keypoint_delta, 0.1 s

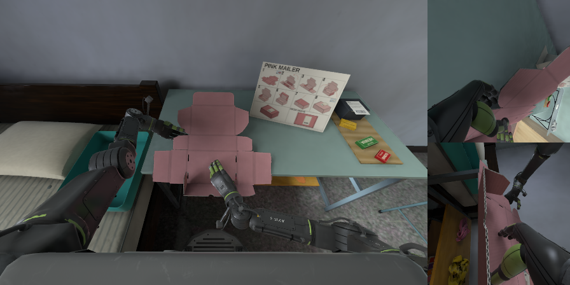R 39 640 306, 20 64 75, -78 -35 51, 96, tips 15 -12 123, 21 99 126, 4 107 126, -13 107 122, -28 104 102. L -141 544 482, 95 3 -32, -14 -86 -49, 40, tips 15 -21 124, 21 -75 125, 4 -76 125, -12 -76 122, -28 -78 109. Base. Head 0 53. Camera 1432, 0 79 61, 100 0 0

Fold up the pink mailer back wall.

R503507504501501497501503499t507498500i503497501m500500500r500500500l500500500 L521512495497477509506467505t500496499i500503500m500501500r500501500l500501500 B500500500
